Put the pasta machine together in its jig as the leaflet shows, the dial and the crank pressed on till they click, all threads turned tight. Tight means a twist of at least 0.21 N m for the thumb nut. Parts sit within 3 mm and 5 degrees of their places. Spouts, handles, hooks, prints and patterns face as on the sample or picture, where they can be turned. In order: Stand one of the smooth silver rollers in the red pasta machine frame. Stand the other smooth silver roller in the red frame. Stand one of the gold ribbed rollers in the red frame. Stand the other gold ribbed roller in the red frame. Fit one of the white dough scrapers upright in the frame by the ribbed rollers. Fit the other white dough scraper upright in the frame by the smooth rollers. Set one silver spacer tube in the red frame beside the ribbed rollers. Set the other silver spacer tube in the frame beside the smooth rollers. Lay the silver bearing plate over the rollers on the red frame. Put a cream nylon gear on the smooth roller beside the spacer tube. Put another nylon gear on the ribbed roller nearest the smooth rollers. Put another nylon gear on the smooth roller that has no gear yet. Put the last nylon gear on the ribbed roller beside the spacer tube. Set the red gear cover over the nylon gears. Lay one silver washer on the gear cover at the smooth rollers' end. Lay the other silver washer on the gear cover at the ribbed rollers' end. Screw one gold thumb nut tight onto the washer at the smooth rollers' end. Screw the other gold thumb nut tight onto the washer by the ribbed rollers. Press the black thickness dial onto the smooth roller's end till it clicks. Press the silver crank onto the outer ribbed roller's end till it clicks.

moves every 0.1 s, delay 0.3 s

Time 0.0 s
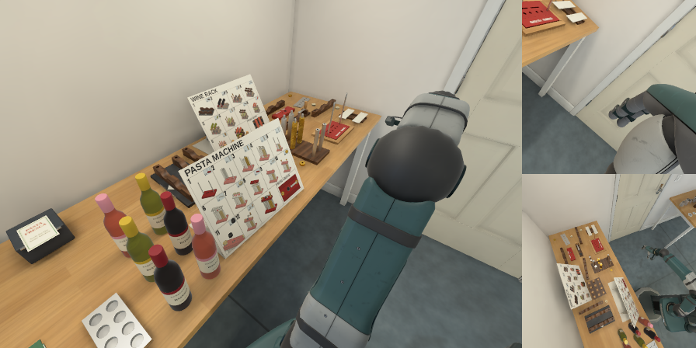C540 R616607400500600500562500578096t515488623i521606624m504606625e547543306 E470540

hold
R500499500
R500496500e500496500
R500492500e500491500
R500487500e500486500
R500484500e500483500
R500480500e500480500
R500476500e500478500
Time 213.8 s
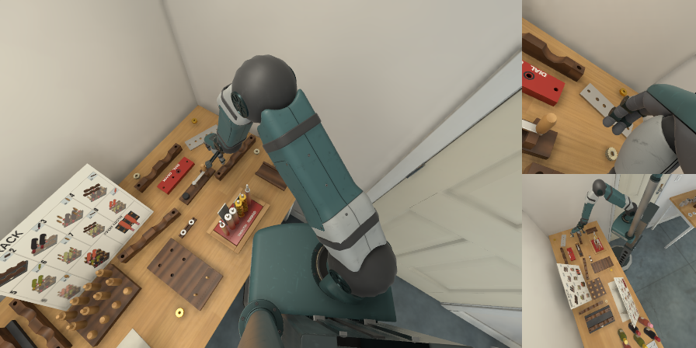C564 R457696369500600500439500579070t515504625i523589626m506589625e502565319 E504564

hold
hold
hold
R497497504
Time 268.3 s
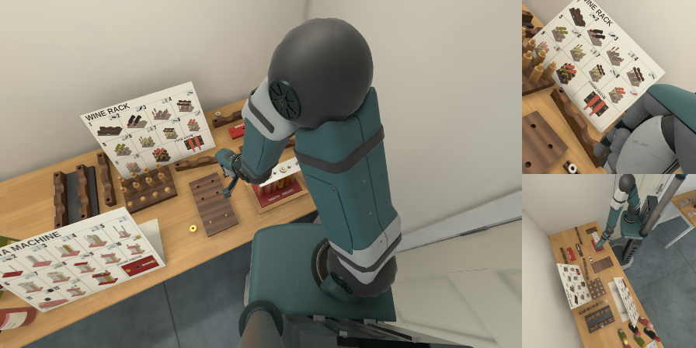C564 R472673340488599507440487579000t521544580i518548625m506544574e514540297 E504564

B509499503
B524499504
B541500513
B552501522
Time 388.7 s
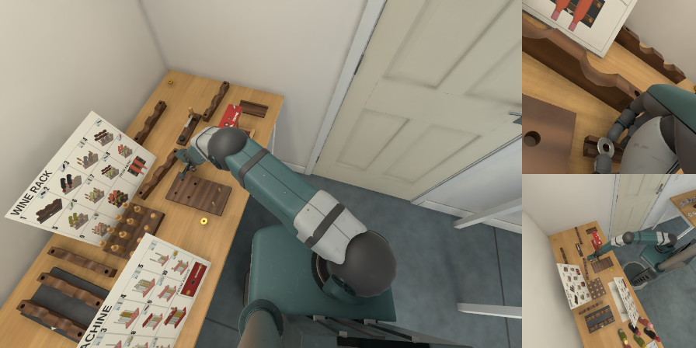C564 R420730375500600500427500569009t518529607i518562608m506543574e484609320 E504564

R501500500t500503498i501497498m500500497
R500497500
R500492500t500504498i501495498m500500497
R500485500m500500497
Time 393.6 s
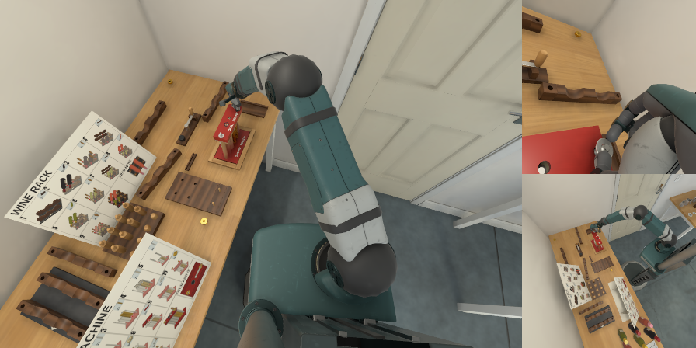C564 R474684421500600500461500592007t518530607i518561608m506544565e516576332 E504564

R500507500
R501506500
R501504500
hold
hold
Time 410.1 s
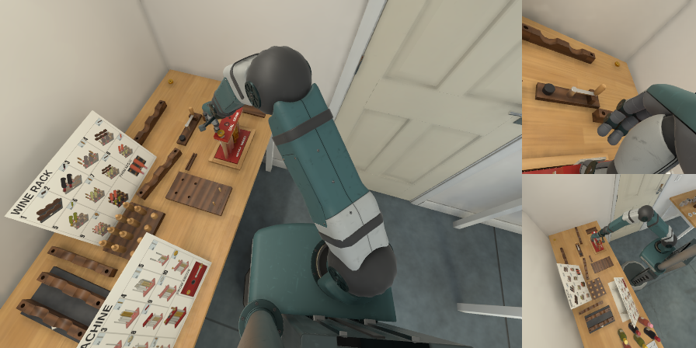C564 R458680394500600500447500585031t518527623i524572625m507572625e508563320 E504564

R510500488t500495501
R505500485t502495501
R498500484500498500500t504498500
R492500486500497500500
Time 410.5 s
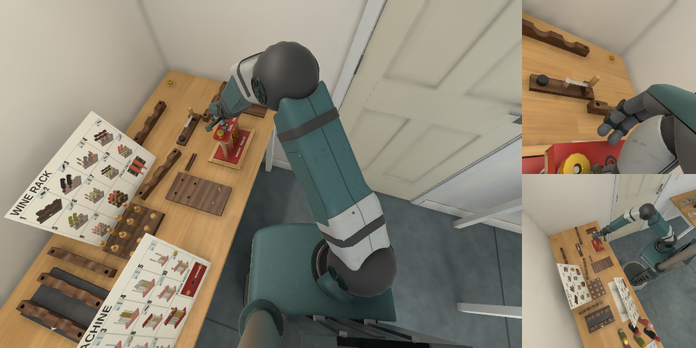C564 R463680392500600500448500586034t511523624i524572625m507572625e510561320 E504564

R487500489500497500500t506499500
R484500494500497500500
R484500501t506503500
R486500507t504504500
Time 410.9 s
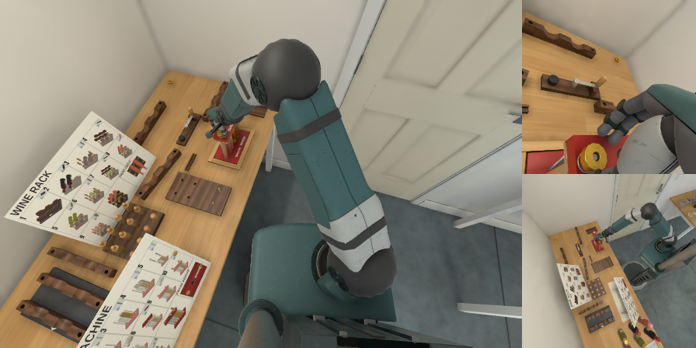C564 R460680386500600500446500584039t512519624i524572625m507572625e509559318 E504564

R491500512t502504500
R496500515500501500500t500504500
R502500516500502500500t498503500
R507500515500502500500t496503500
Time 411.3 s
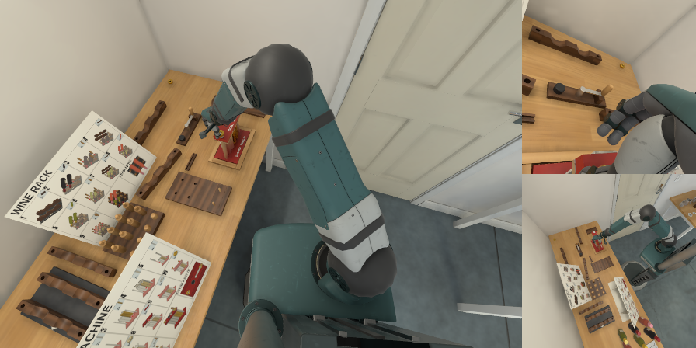C564 R455680388500600500444500583037t519520624i524572625m507572625e507561318 E504564

R513500511500503500500t493502500
R517501505500503500500t492499500
R517501498t492496500
R514501492500501500500t493494500
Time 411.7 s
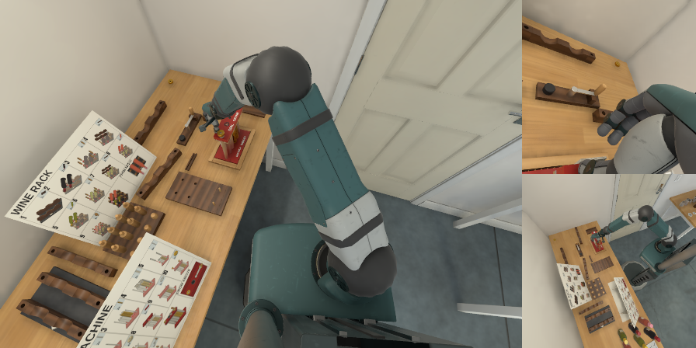C564 R457680394500600500447500585031t521526624i524572625m507572625e508563321 E504564

R510501487500500500500t496493500
R506501484t499492501
R499500484500498500500t501494501
R493500485500497500500t502496501
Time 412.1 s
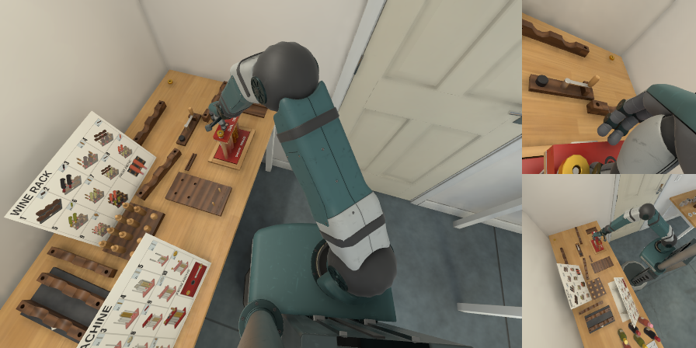C564 R463681392500600500449500586033t511524624i524572625m507572625e510561320 E504564

R487500489500497500500t503498500
R485500494500497500500t504500500
R485500501t504502500
R487500507500499500500t503503500
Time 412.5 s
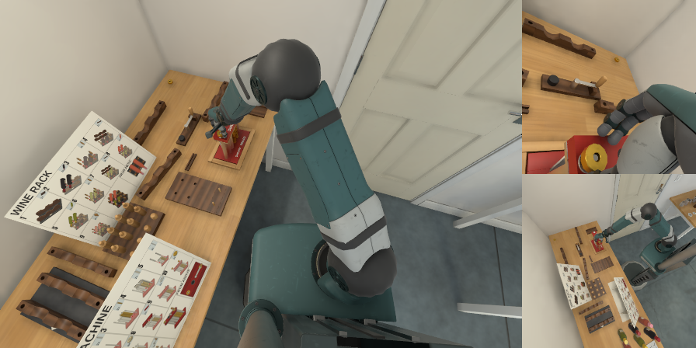C564 R460681386500600500446500584040t512517625i524572625m507572625e509559318 E504564

R491500512t501505500
R496500515t500506500
R502500516500502500500t498507499
R508500516500503500500t495507499
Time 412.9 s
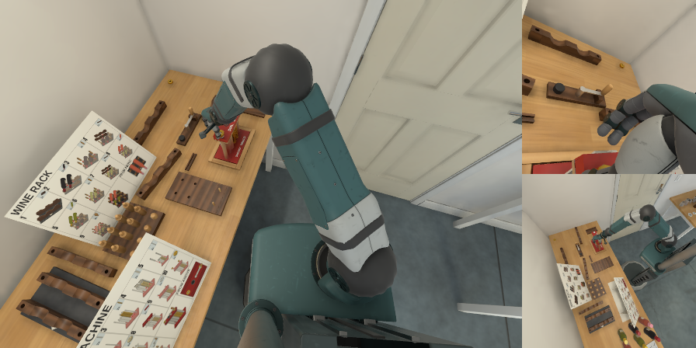C564 R455681388500600500444500583041t518516625i524572625m507572625e507561319 E504564

R513500512500503500500t491505499
R517501506500502500500t490501500
R517501498500502500500t492498500
R514501492t495496500
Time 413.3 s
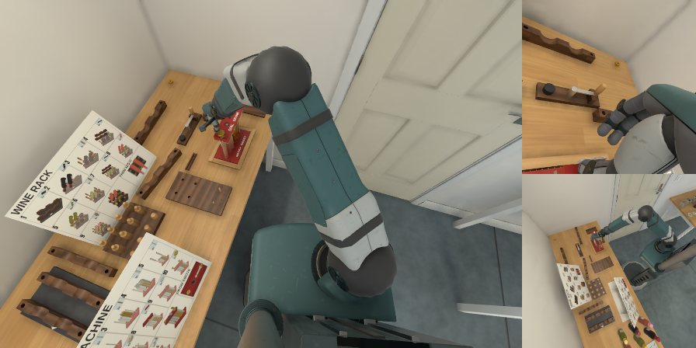C564 R458680394500600500447500585031t519526624i524572625m507572625e508563321 E504564

R509500488t499495500
R505500485500499500500t502495501
R500500482500498500500t503497501
R497500481500497500500t505498501
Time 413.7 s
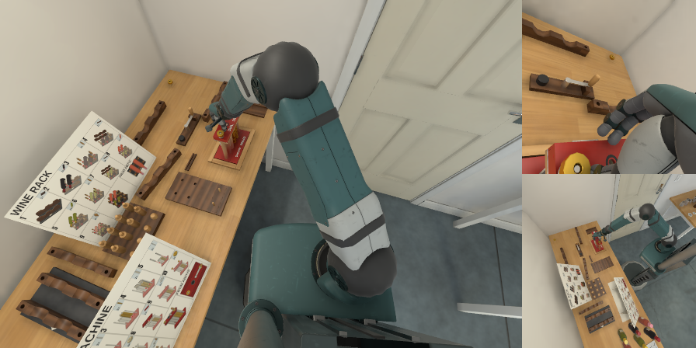C564 R463681392500600500449500586034t511524624i524572625m507572625e510561320 E504564

R497500487
Rt503500500
Rt501501500
R501500501t500501500
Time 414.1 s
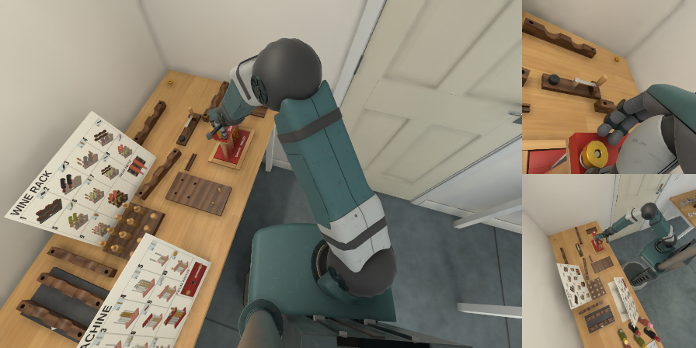C564 R462681385500600501446499584037t515521625i524572625m507572625e510558318 E504564

hold
hold
R492499500500499500500
R483499501500498500500
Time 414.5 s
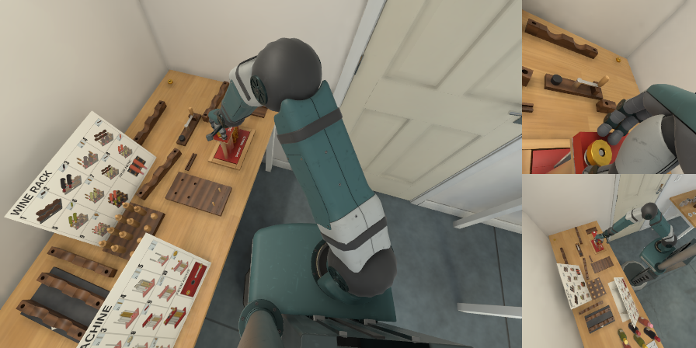C564 R462681385500600500446500584036t516521625i524572625m507572625e510558318 E504564

R481499504500498500500
R485500509
R491500513
R496500516t498504499
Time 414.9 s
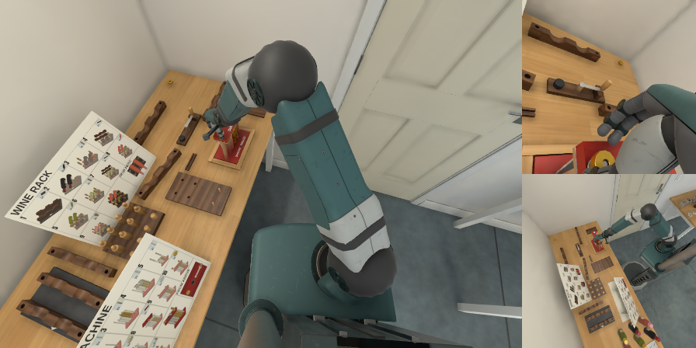C564 R457681386500600500445500583038t516519625i524572625m507572625e508560318 E504564

R502500517500501500500t497505499
R508500516500502500500t494506499
R513500511500503500500t491504499
R517501505500503500500t491500499
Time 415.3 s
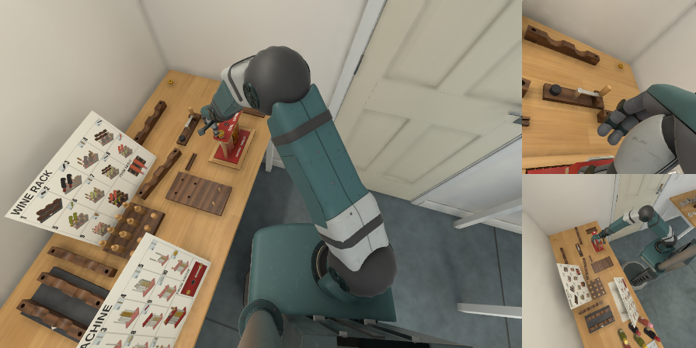C564 R456681391500600500445500584037t522520625i524572625m507572625e507563320 E504564

R516501498t493497500
R514501493t498496500
R510500488t502496501
R504500485t503497501
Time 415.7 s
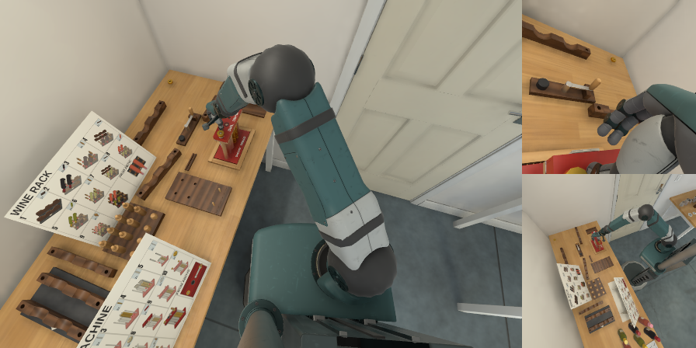C564 R461681394500600500449500586032t512525623i524572625m507572625e509562321 E504564

R498500484500498500500t503498501
R492500485500497500500t504498501
R487500489500497500500t506499501
R484500494500497500500
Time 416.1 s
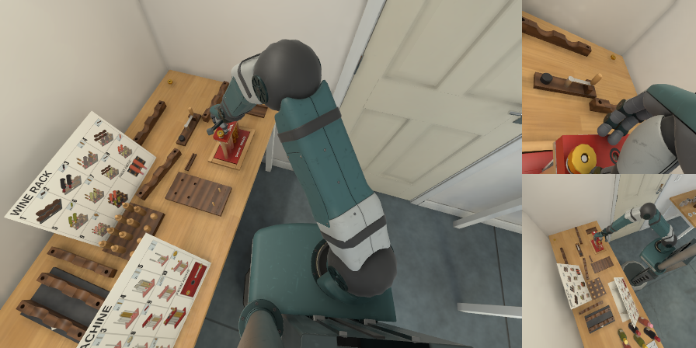C564 R463681388500600500448500585035t511522624i524572625m507572625e510560319 E504564

R484500501t506503500
R486500507
R491500513t501504499
R496500515500501500500
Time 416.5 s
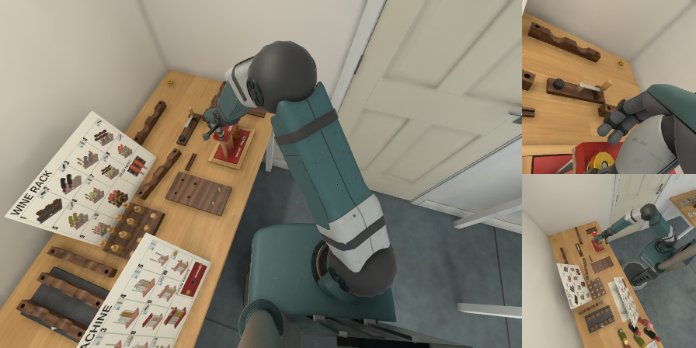C564 R458681386500600500444500583039t517519625i524572625m507572625e508560318 E504564

R502500516500502500500t498503499
R507500515500502500500t496503499
R513500511500503500500t493502500
R517501505500503500500t492499500
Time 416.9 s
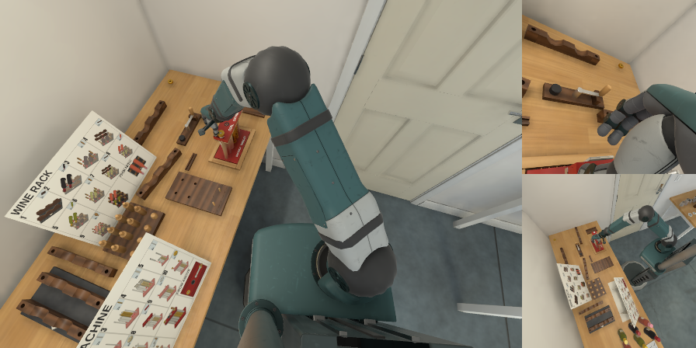C564 R455681391500600500445500584036t522522624i524572625m507572625e507563320 E504564

R517501498t493497501
R514501492500501500500t494494501
R510501487500500500500t496493501
R506501484t499492501
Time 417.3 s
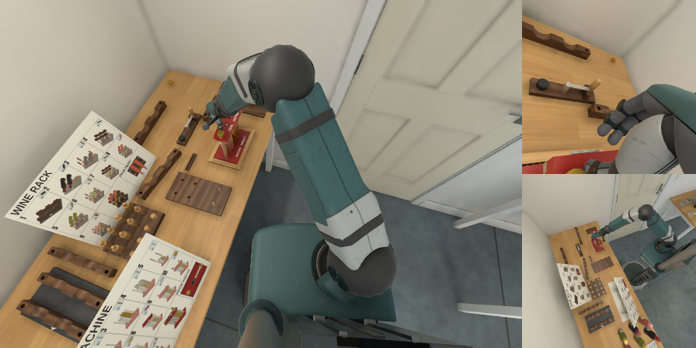C564 R461681394500600500448500586030t515527623i524572625m507572625e509563321 E504564

R499500484500498500500t501494501
R493500485500497500500t503497500
R487500489500497500500
R485500494500497500500t503500500
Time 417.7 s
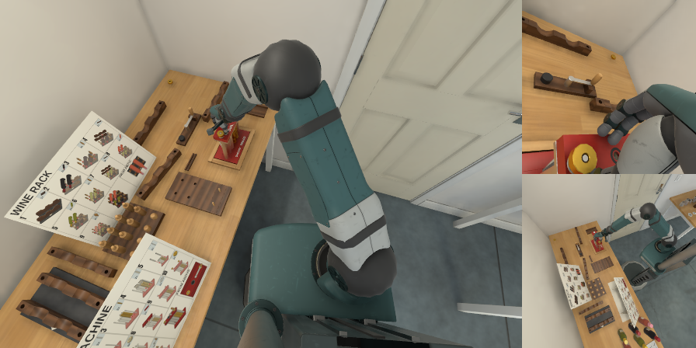C564 R463681389500600500448500585038t511519624i524572625m507572625e510560319 E504564

R485500502t503502500
R486500507500499500500t503503500
R490500512t503506500
R495500515500501500500t501508499
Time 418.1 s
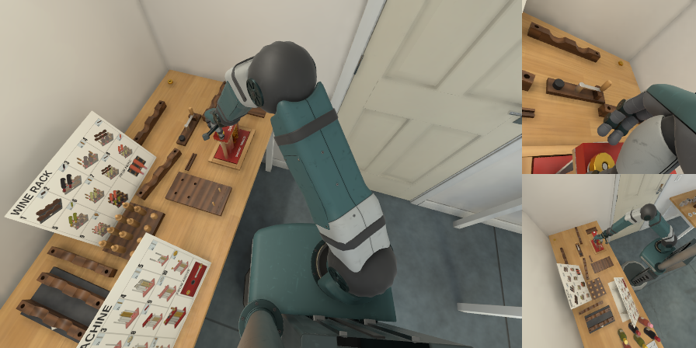C564 R458681386500600500445500583042t514515625i524572625m507572625e508560318 E504564

R502500517500502500500t499509499
R508500516500502500500t496508499
R514500512500503500500t493505499
R517501506t492501500
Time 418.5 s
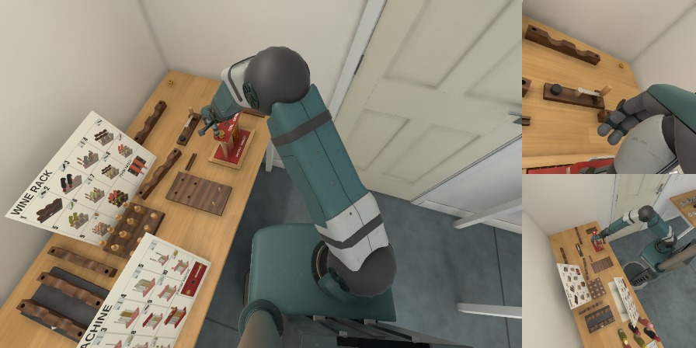C564 R455681391500600500445500584037t522520624i524572625m507572625e507563320 E504564

R516501498500502500500t493498500
R514501492t495496501
R510500488t497495501
R506500485500499500500t500493501
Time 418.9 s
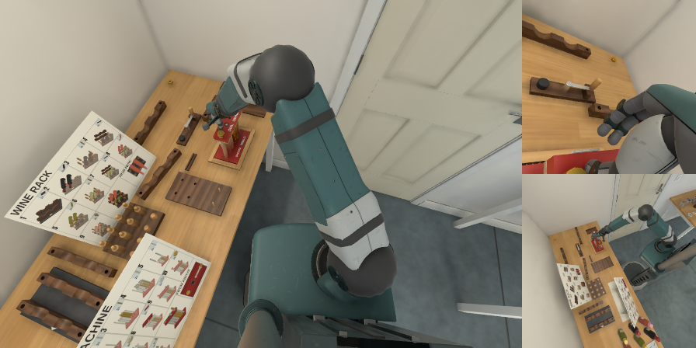C564 R461681394500600500448500586030t514527623i524572625m507572625e509563321 E504564

R500500482500498500500t501494501
R497500482500498500500t503496501
R497500488t504498501
R499500495500499500500t503501500
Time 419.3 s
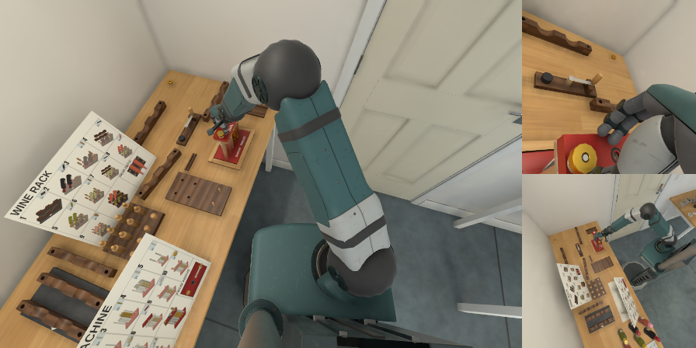C564 R463681388500600500448500585036t511521624i524572625m507572625e510560319 E504564

hold
R501500501
R499500501
R492500500500499500500
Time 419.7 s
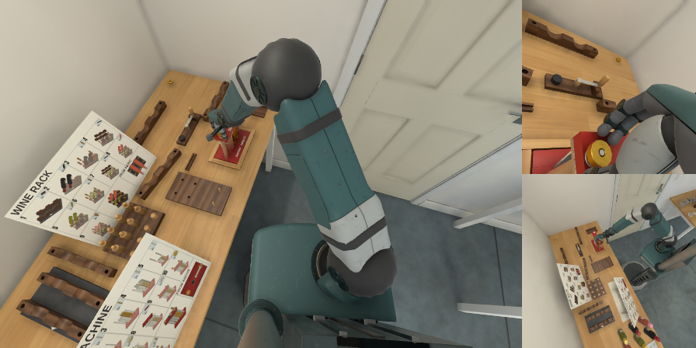C564 R462681385500600500446500584037t515520625i524572625m507572625e510558318 E504564

R484500500500498500500
R483500504500498500500
R485499509
R491500514t500503499
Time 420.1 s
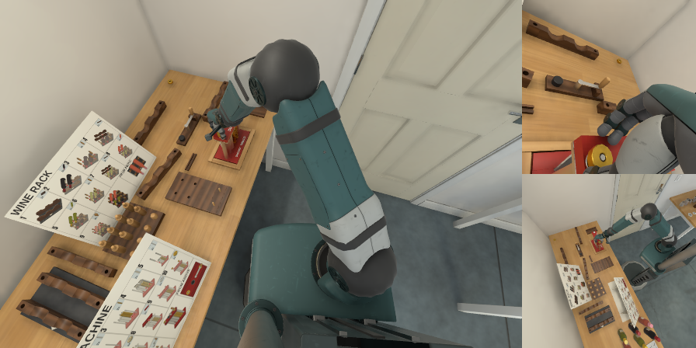C564 R459681385500600500445500584038t515520625i524572625m507572625e508559318 E504564

R496500516500501500500t499505499
R502500517500502500500t497507499
R507500516500502500500t493507499
R513500511500502500500t490505499
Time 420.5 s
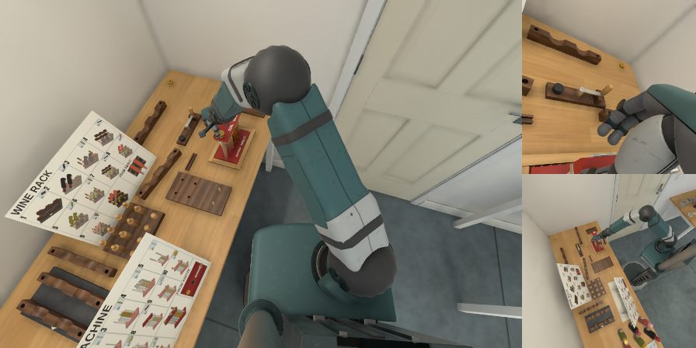C564 R455681390500600500445500583040t520517625i524572625m507572625e507563320 E504564

R516501505500502500500t491501500
R516501498500502500500t493498500
R514500493t499496501
R510500489t502496501
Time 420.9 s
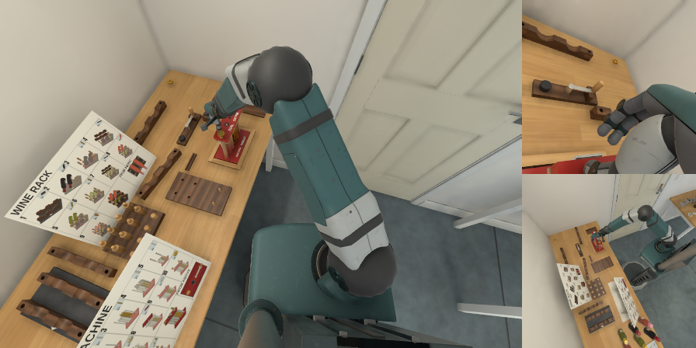C564 R459681394500600500448500585031t514526623i524572625m507572625e509563321 E504564

R504500486500499500500t504497501
R497500484500498500500t503498500
R492500483500497500500t504497500
R487500487500497500500t506498500
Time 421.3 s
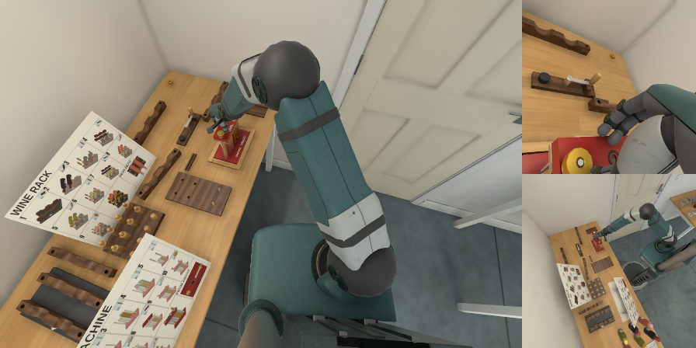C564 R463681390500600500448500586034t512523624i524572625m507572625e510561320 E504564

R484500493500497500500t507501500
R484500501t506503500
R487500506500499500500t503503500
R492500512500500500500t500502500
